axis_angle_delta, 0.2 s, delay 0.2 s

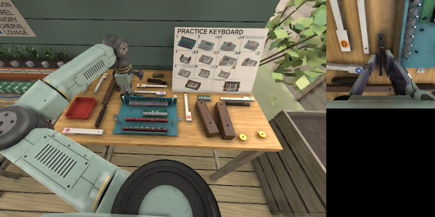R 689 190 26, 0 1 -100, -100 1 0, 22. Base. Camera 231 3 496, 62 2 -78, 4 -100 0

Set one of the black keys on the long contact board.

position: 0.0 0.0 0.0; gripper: 0.0
